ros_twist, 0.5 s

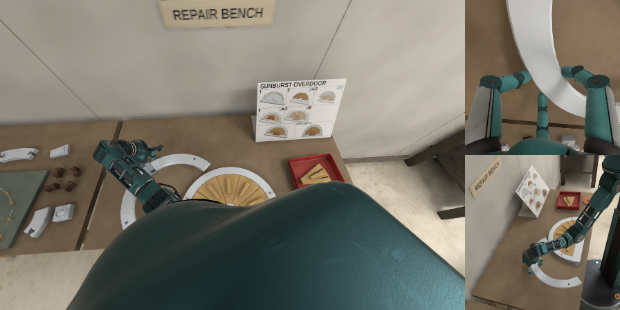R 590 55 914, 0 0 -100, -57 82 0, 53, tips 0 -30 151, 38 22 153, -26 15 150. Base. Head -37 61. Camera 83 -40 1620, 39 -30 -87, -60 -80 0

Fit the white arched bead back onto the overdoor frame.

twist: {linear: {x: -0.098, y: -0.132, z: 0.026}, angular: {x: 0.01, y: 0.03, z: -0.34}}
gripper: {position: 0.039}
thumb: {thumb_x: 0.000, thumb_y: -0.002, thumb_z: 0.000}
index: {index_x: 0.000, index_y: 0.000, index_z: -0.002}
middle: {middle_x: -0.002, middle_y: 0.004, middle_z: 0.000}
cmd_vel: {linear: {x: 0.000, y: 0.000}, angular: {z: 0.000}}
head: {pan: 0.00, tilt: 0.00}
